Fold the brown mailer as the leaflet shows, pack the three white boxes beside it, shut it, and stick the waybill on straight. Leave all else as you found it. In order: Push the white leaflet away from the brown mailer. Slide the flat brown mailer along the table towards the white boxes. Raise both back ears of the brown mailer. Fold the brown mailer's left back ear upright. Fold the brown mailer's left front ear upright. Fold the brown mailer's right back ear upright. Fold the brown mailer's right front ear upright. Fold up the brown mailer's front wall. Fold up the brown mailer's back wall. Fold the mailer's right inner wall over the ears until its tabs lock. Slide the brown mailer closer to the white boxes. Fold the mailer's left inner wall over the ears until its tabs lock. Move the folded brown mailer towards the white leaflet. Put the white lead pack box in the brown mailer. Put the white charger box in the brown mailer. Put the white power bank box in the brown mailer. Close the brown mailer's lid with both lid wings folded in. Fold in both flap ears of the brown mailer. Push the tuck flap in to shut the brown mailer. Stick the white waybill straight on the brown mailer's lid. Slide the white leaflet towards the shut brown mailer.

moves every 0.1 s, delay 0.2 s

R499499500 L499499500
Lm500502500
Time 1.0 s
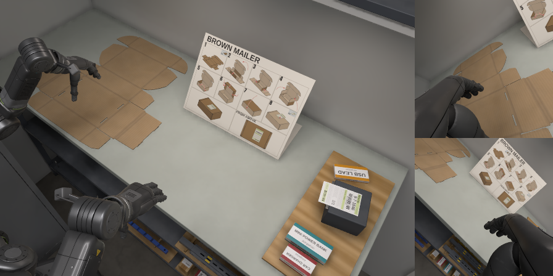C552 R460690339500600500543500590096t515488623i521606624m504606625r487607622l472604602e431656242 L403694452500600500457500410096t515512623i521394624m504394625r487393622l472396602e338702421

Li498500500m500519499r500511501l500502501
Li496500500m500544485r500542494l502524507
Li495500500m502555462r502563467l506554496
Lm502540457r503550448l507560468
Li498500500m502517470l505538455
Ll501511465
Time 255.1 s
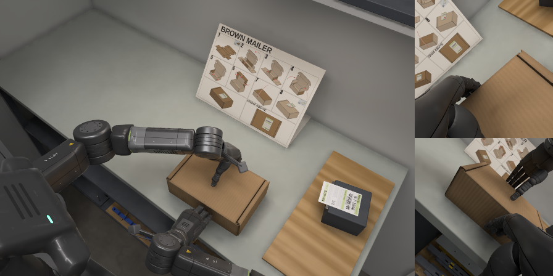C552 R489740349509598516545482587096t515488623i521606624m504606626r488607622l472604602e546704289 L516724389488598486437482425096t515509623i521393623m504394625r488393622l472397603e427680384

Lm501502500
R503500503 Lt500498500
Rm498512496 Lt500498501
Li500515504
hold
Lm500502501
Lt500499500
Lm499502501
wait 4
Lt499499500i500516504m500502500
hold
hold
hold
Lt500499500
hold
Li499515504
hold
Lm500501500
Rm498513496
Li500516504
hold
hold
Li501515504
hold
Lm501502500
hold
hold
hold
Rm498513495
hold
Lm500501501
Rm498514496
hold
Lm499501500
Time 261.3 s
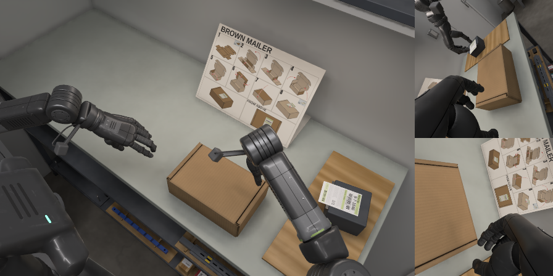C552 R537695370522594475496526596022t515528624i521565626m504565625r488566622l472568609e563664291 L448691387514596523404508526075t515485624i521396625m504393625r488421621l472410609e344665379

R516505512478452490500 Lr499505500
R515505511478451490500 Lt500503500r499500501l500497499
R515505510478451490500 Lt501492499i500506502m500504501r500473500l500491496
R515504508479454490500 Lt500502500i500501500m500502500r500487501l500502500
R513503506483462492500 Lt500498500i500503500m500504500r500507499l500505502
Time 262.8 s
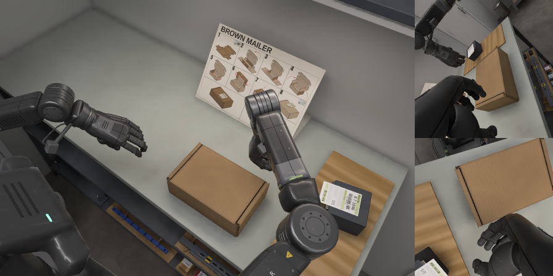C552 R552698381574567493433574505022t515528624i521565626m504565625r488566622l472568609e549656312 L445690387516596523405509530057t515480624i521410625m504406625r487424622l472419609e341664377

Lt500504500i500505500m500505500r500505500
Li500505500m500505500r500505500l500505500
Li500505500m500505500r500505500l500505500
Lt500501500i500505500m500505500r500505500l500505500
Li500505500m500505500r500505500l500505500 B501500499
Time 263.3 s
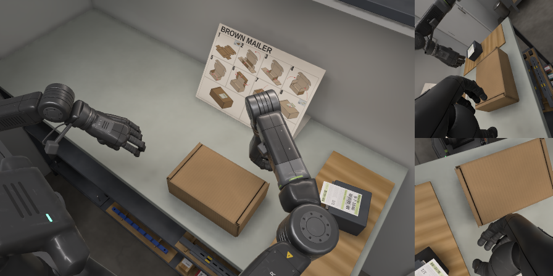C552 R552698381574567493433574506022t515528624i521565626m504565625r488566622l472568609e549656312 L446690386516596523405509530051t515482624i521419625m504415625r487432621l472426609e341664377

Li500505500m500505500r500505500l500505500 B507501490
Li500505500m500505500r500505500l500505500 B518502474
Li500505500m500505500r500505500l500506500 B529503460
Li500505500m500505500r500505500l500506500 B532503457
Li500505500m500505500r500505500l500506500 B525503466
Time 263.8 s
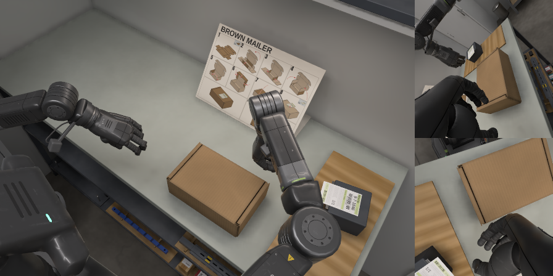C552 R556697378574567491434574508022t515528624i521565626m504565625r488566622l472568609e552656311 L449689387517596523406509533044t515483624i521426625m504423625r487440622l472435609e346664384

Li500505500m500505500r500505500l500506500
Li500505500m500505500r500504500l500506500
L493495490i500505500m500505500l500505500
Li500505500m500505500
Li500506500m500505500
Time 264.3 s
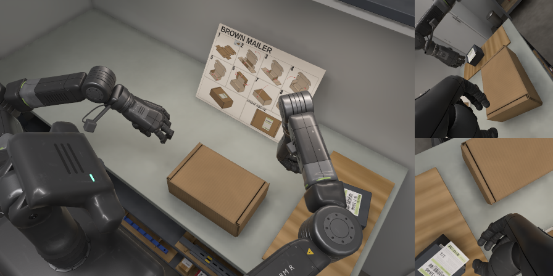C552 R571699379572567484434574513022t515528624i521565626m504565625r488566622l472568609e559656309 L465690397518596520409508541036t515483624i521434626m504431625r487448622l472444609e360664401

Li500506500m500505500
Li500506500m500505500
Li500506500m500505500
Li500506500m500505500
Li500505500m500505500
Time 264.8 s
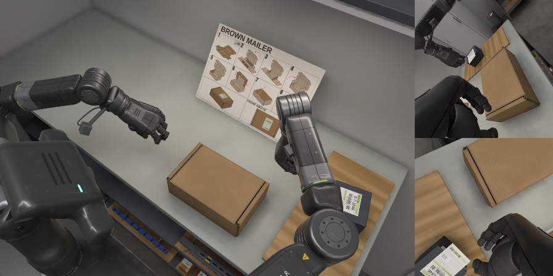C552 R570698377572567484434574514022t515528624i521565626m504565625r488566622l472568609e558656310 L464690396518596520409509541028t515483624i521442626m504438625r487449622l472447609e360664400

Lm500506500
Lm500506500
R501504499 Lt501488499i500504498m500502499
R501515498 Lt502475496i499510496m500503498
R503525497 Lt500492500i500499500m500501500
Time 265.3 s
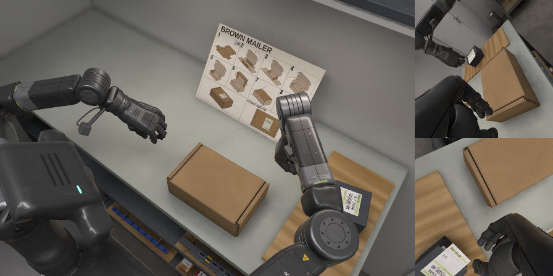C552 R569698377573567484434574514022t515528624i521565626m504565625r488566622l472568609e558656310 L464690396518596520409509541020t515483624i521449626m504447626r487449622l472447609e360664400

R506530496 Lt499495501
R509530496 Lt499499502
R510528496 Lt500495501
R511526496 Lt500494500
R510525496 Lt500493500
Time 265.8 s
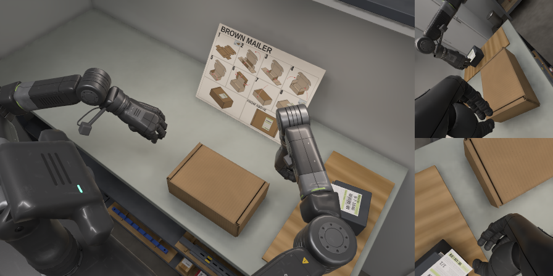C552 R572709377572567484434574514022t515528624i521565626m504565625r488566622l472568609e558662308 L464690396518596520409509541003t515468624i521450625m504449625r487449622l472447609e360664400

R509521496 Lt500493500
R505513497 Lt500494500
Lt501487495i499507497m500504498
Lt502482492i499510496m500505497
Lt501492496i499506498m500502499
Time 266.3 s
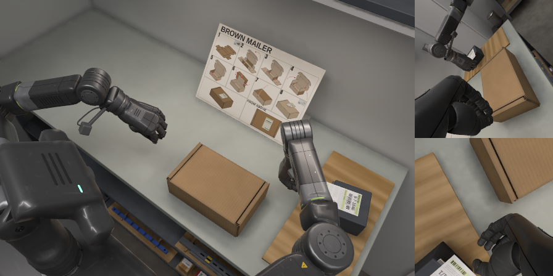C552 R576720375573567484434574514022t515528624i521565626m504565625r488566622l472568609e559667307 L464690396518596520409509541000t515460625i521449626m504449625r487449622l472447609e360664400

R501499499 Lt501498499i500503499m500500501
R508501497 Lt501499499i500503499
R517504495
R523506494 Li500502499m500500499
R524506494
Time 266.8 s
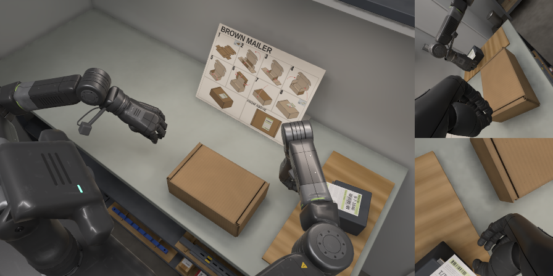C552 R577721376573567484434574514022t515528624i521565626m504565625r488566622l472568609e559667307 L464690396518596520409509541000t515459624i521449626m504451625r487449622l472447609e360664400

R522504494
R520503494
R513501496
R506500497
hold
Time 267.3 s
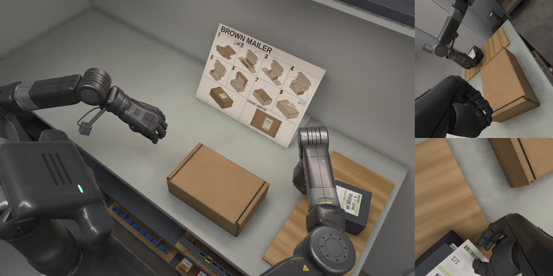C552 R587723373572567484434574514022t515528624i521565626m504565625r488566622l472568609e559668306 L464690396518596520409509541000t515459623i521449625m504450624r487449622l472447609e360664400

R500499499
hold
Lt501496499i499503499
hold
Rt500502500i500497500m500498500r500498500l500499500
Rt500505500i500494500m500495500r500495500l500495500
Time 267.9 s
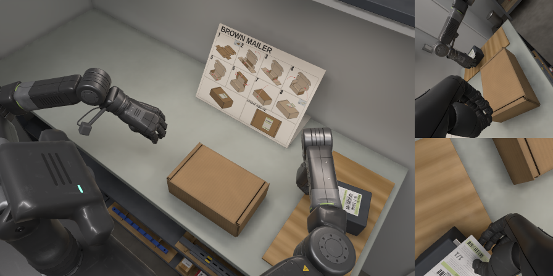C552 R589724373573567484434574514022t515528624i521565626m504565625r488566622l472568609e559668306 L464690396518596520409509541000t515459624i521449625m504450624r487449622l472447609e360664400

Rt500505500i500494500m500495500r500495500 Lt501497499
Rt500505500i500493500m500495500r500495500l500495500
Rt500505500i500493500m500495500r500495500l500495500
Rt500505500i500493500m500495500r500495500l500495500
Rt500505500i500494499m500495500r500495500l500495500 Li500502499
Rt500500499m500495500r500495500l500495500
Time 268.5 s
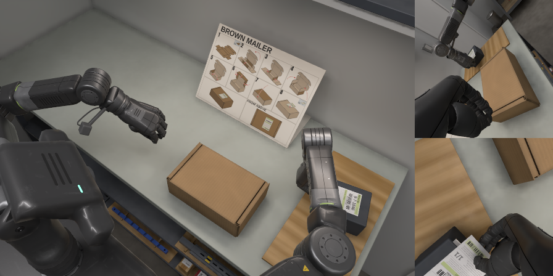C552 R589724373573567484434574514008t515535625i521556626m504559625r488559622l472561609e559668306 L464690396518596520409509541000t515459624i521449625m504450624r487449622l472447609e360664400

Rt500504499m500499500r500494500l500494500
Rt501511497i499494498m500499499r500493500l500493500
Rt501513497
Rt501512496i499494498
Ri499493498
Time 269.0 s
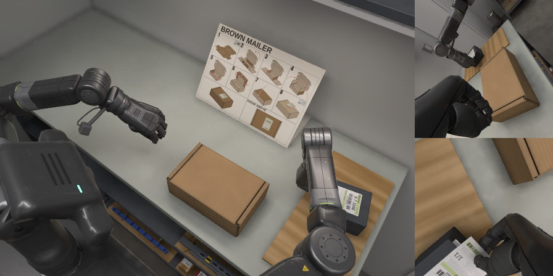C552 R589724373573567484435574514003t515535625i521552626m504553625r488551622l472554609e559668306 L464690396518596520409509541000t515459624i521449625m504450624r487449622l472447609e360664400

hold
Rt501512496i499492497m500499499
Rt501513495i499491496
Rt501515495
Rt502516495i500492497
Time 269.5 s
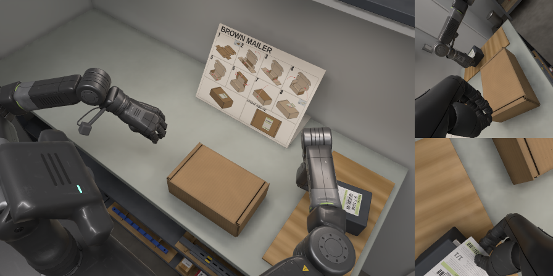C552 R589723373573567484435575514001t515537624i521552626m504553624r488547622l472550609e559668306 L464690396518596520409509541000t515459624i521449625m504450624r487449622l472447609e360664400

Ri500492497
Rt502517494i500491497m500498499
R499500498
R500491498
R500479498e503486499
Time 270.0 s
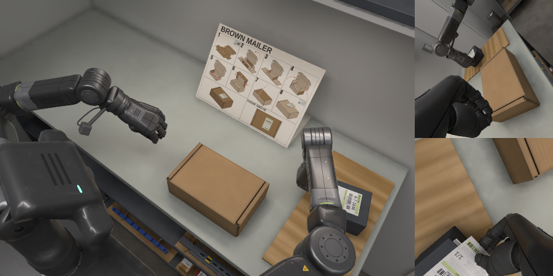C552 R589723373573567484435575514000t515538624i521552626m504552624r488547622l472550609e559668306 L464690396518596520409509541000t515459624i521449625m504450624r487449622l472447609e360664400

R500469498e503482499
R499465498i498491497m500497499l500499500
R497461499
R494459500
R478458501501495500500 Lt501496499i500503499
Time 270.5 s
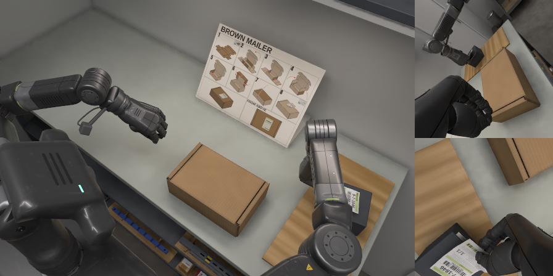C552 R589714373573567484435574514000t515541623i521551626m504553624r488547622l472549609e561663305 L464690396518596520409509541000t515459624i521449625m504450624r487449622l472447609e360664400

R459462501502487499500m501495498
R439475499504477498500
R425491496504468498500e508502485
R419504493504463498500e507506486 Lt500497499
R417508493505461498500e503507494
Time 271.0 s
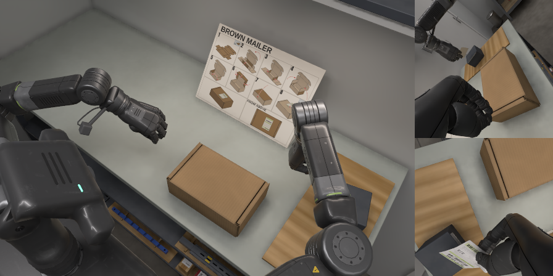C552 R575696374575566498434575506000t514541624i520550626m505552624r488547622l473549609e563656302 L464690396518596520409509541000t515458624i521449625m504450624r487449622l472447609e360664400

R418508494505461499500
R419508495505461499500
R419507496505460499500 Lt501497499
R420508496505461498500t502513495m500495497
R431506497504466499500
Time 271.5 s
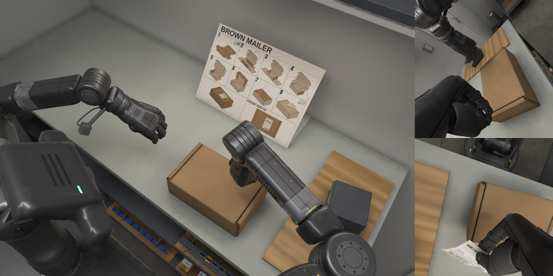C552 R536699373562562548444578472000t515541624i520550626m505552624r488547622l473549609e564659300 L464690396518596520409509541000t514459624i521449625m504450624r487449622l472447609e360664400

R445505497503473499500
R468502498502483500500
R487501498
hold
hold
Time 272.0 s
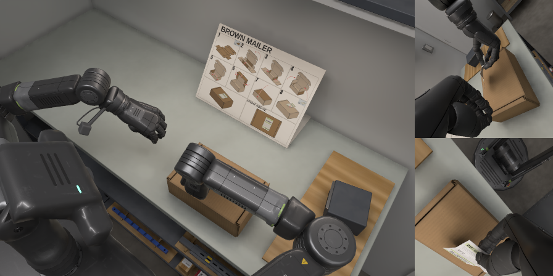C552 R504701373531556576466582454000t514540624i520550626m505552624r488547622l473549609e558662309 L464690396518596520409509541000t515459624i521449625m504450624r487449622l472447609e360664400

hold
hold
hold
R501499500
hold
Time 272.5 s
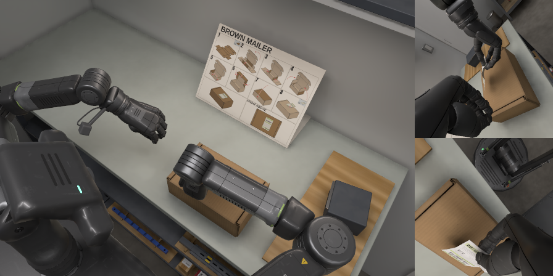C552 R504701373530556577466582453000t514540624i520550626m505552624r488547622l473549609e558662309 L464690396518596520409509541000t515459624i521449625m504450624r487449622l472447609e360664400

hold
Ri500492497m500494497
hold
hold
R500501500 L511504498499501501500
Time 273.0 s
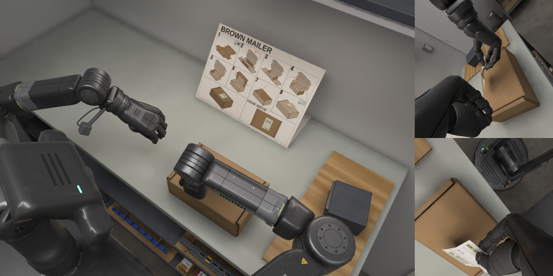C552 R504701373530556577466582453000t515540624i520550625m504552624r488547622l473549609e558662309 L464690396518596520409509541000t515459624i521449625m504450624r487449622l472447609e360664400

R501503500 L523510497497503502500
R502506502 L538516497495505503500
R504507502 L546520497494506503500
R504507503 L551522496494506504500
R503507503 L552523495494506504500
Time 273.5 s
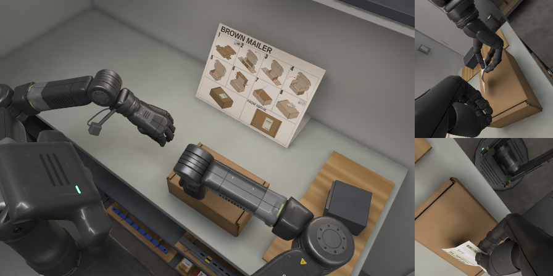C552 R504703373530556577466582453000t515540624i521549625m504551624r488547622l473549609e558663309 L471694395517597516411508544000t515459624i521449625m504450624r487449622l472447609e369668405

R502507502 L551522495494506504500
R501509501 L551522495494506503500
R499514498 L551523495494506503500e556511499
R498519495 L550522495494506503500
R496521493 L543519496495505503500
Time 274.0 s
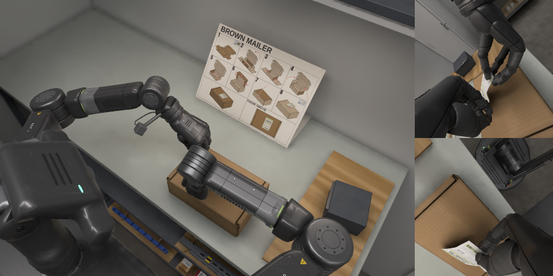C552 R505706375530557577466582453000t515540624i521549625m504551624r488547622l473549609e558665308 L494704394512599505415508552000t515459624i521449625m504450624r487449622l472447609e397677410

R496518493 L532514496496504502500
R496511495 L518507498
Ri500494497m500494496
hold
hold
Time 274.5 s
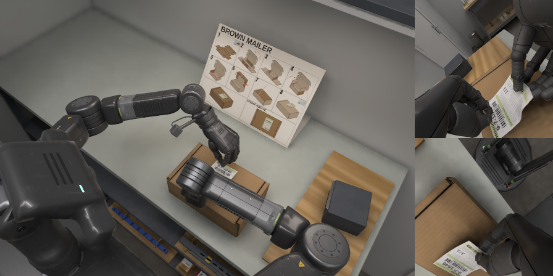C552 R504716373530556577466582453000t515540624i521549625m504551624r488547622l473549609e558670307 L515714392507600495419509558000t515459624i521449625m504450624r487449622l472447609e417681408

hold
Ri499496498m501496497
hold
L500499500
hold
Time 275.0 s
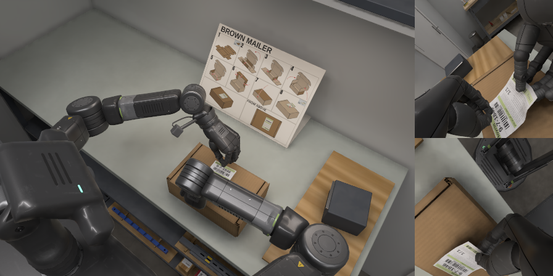C552 R504716373530556577466582453000t515539624i522549625m504551623r488547622l473549609e558670307 L515714392507600495419509558000t515459624i521449625m504450624r487449622l472447609e418681408

hold
L500498499
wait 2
R499499499500503500500
R499499499500505500500
R499499499501507500500
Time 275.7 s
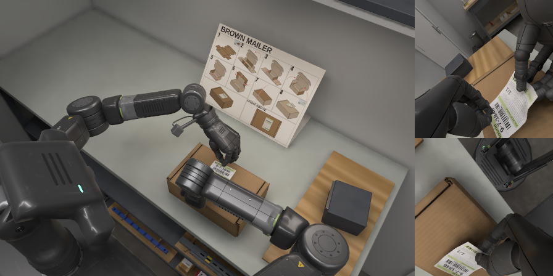C552 R504716373530556577466582453000t515539624i521549625m504551623r488547622l473549609e558670307 L515714393507600495419509558000t515459624i521449625m504450624r487449622l472447609e418681408

R499499499501507500500
R499499499500505500500
hold
hold
L500504497
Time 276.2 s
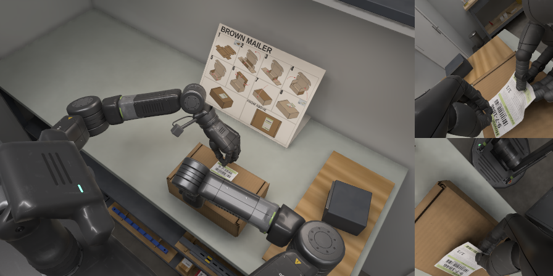C552 R504716373537556574462582457000t515539624i521549625m504551623r488547622l473549609e556671309 L515714393507600495419509558000t515459624i521449625m504450624r487449622l472447609e418681408

L501509496
L502512495
L503512495
L503512495
L502511495
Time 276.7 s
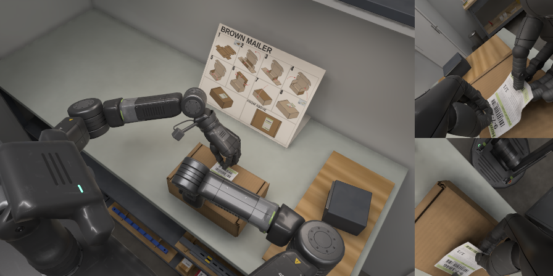C552 R504716373537556574462582457000t515539624i521549625m504551623r488547622l473549609e556671309 L515717392507600495419509558000t515459624i521449625m504450624r487449622l472447609e418682407

L501507497
hold
Lt501491497i499506498m500502499
Lt502485495i499509497m501504499
Lt502484494i499510496
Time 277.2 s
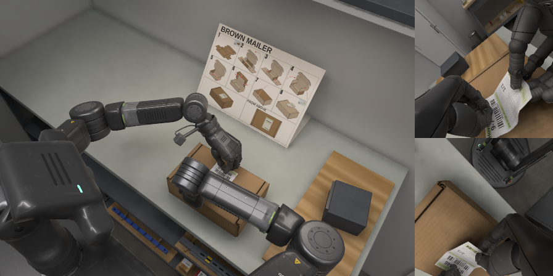C552 R504716373537556574462582457000t515539624i521549625m504551623r488547622l473549609e556671309 L516720390507600495419509558000t515458623i521449625m504450624r487449622l472447609e419684406

Rt501507498i500498500m500497499 Lt502486494
Rt499500500i500501500m500500501 Lt501494498i499505498m500501499
Rt500499500i500501500m500501500r500501500l500501500 Lt501490496i499507497m500503498
Rt500498500i500501500m500502499r500502500l500502500 Lt502487494i498509496
Rt500498500i500502501m500502499r500503500l500503500 Lt502486494i498510496
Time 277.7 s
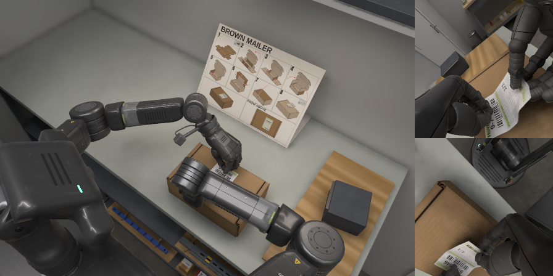C552 R504716373537556574462582457000t515539624i521551626m504552624r488547622l473549609e556671309 L516721391507600495419509558000t515456623i522449626m504450625r487449622l472447609e419684406

Rt500497500m500503500r500504500l500504500
Rt500491500i500512500m500509501r500511500l499513501
Rt500491500i500517499m500511502r500516501l499515500
Rt501494500i500518498m500508501r500511500l500510500
Ri499509498m500504501r500507499l501506500
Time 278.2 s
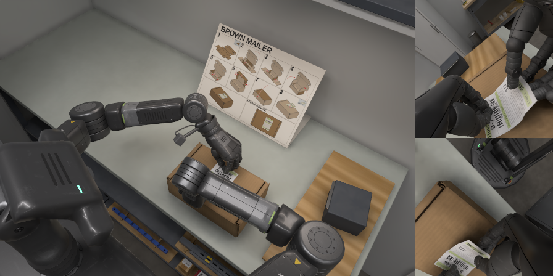C552 R504716373537556574462582457011t514532624i521558626m504559624r488556622l472559610e556671309 L516721390507600495419509558000t514456623i521449625m504451625r487449622l472447609e419684406

Ri499499500m500502501r500502499
Rl500502500
Ri500496501
hold
Rm499501501
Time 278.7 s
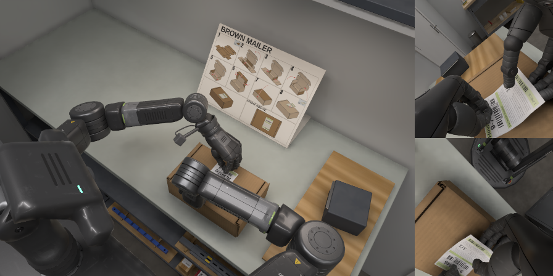C552 R504716373537556574462582457023t515528624i521567625m504566625r488566621l473568609e556671309 L516721390507600495419509558000t514456623i520449625m504451625r487449622l472447609e419684406

hold
hold
hold
hold
Rm500499500
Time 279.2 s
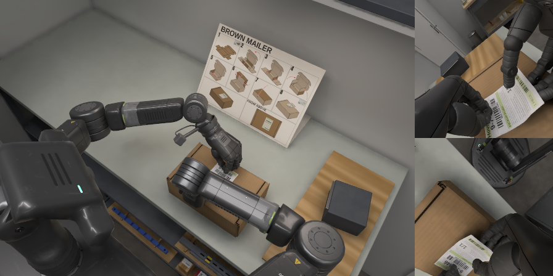C552 R504716373537556574462582457023t515528624i521566626m503566626r488566621l473568609e556671309 L516721390507600495419509558000t514456623i520449626m504451625r487449622l472447609e419684406

Rm501499499
hold
hold
R497498495
R494498491
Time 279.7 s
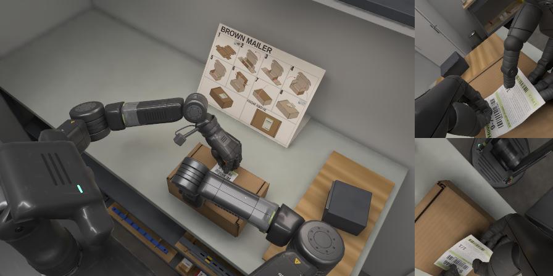C552 R504716373537556574462582457023t515528624i521566626m504566625r488566621l473568609e556671309 L516721390507600495419509558000t514456623i520449626m504451625r487449622l472447609e419684406

R492497488
R491497488
R492497489
R492497489
R492497489
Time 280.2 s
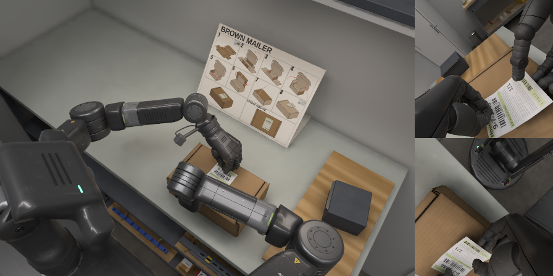C552 R501715369537556574462582457023t515528624i521566626m504565625r488566621l473568609e556671310 L516721390507600495419509558000t514456623i520449626m504451625r487449622l472447609e419684406

R493497489
R495498492
hold
hold
hold
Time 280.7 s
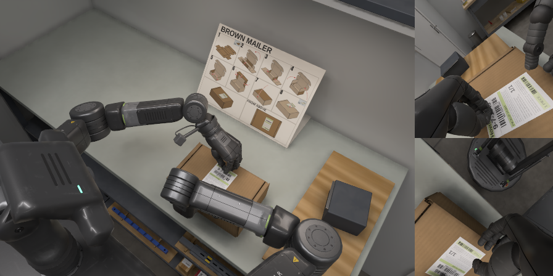C552 R498714365537556574462582457023t515528624i521566626m504565625r488566621l473568609e555671311 L516721390507600495419509558000t514456623i520449626m504451625r487449622l472447609e419684406

Re501490502
R499499500e501474505
Re501463506
Re499457506
Re499456504
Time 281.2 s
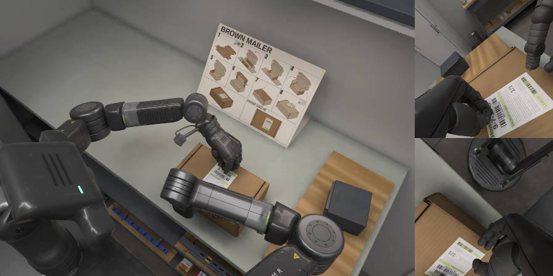C552 R498714365538556574462582457023t515528624i521566626m504565625r488566621l473568609e556667311 L516721390507600495419509558000t514456623i520449626m504451625r487449622l472447609e419684406

Re496456504
Re493456504 Le499500500
Re491461504
R500499499e493472502
Re496488501
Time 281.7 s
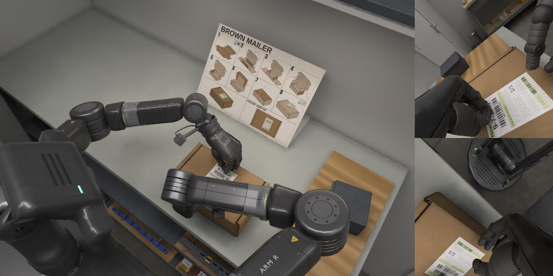C552 R498714365538556574462582457023t515528624i521566626m504565625r488566621l473568609e554647314 L516721390507600495419509558000t514456623i520449626m504451625r487449622l472447609e419684406

hold
hold
hold
R501498498
R507493491
R515487483 L499501499
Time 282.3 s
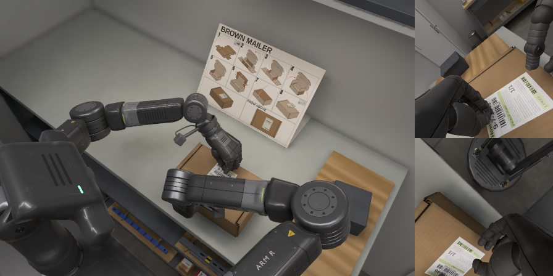C552 R498714365538556574462582457023t515528624i521566626m504565625r488566621l473568609e552640314 L516721390507600495419509558000t514456623i520449626m504451625r487449622l472447609e419684406

R525480476500500499500 L498501497
R532477473500499498500 L496501495
R539479477501496495500 L492501489
R543483483501494493500 L488501483
R546488491501492491500 L484501478
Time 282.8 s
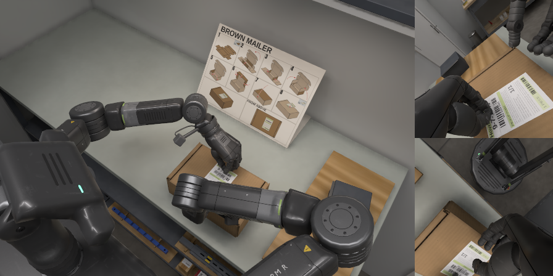C552 R505709359538556574462582457023t515528624i521566626m504565625r488566621l473568609e559635303 L516721390507600495419509558000t514456623i520449626m504451625r487449622l472447609e418684406

R547490495501491489500 L482501476
R547491497501491488500 L481501476e484500502
R547491497501491488500 L482501475
R544492499501490488500 L487501474
R539495501501489488500 L495501475
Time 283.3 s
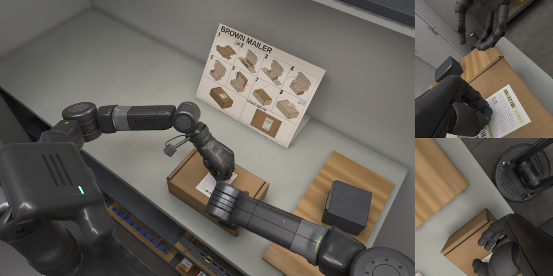C552 R528702353535549580481587455023t515528624i521566626m504565625r488566621l473568609e568633280 L510721381508600495419509558000t514456623i520449626m504451625r487449622l472447609e412685407

R531497506502488487500e501500483 L508501488
R524499510502488485500e501500493 L519501504
R520501513502487485500e500502499 L525501520
R520503514501487485500 L525501530t503487495
R520502514501487485500 L522501534
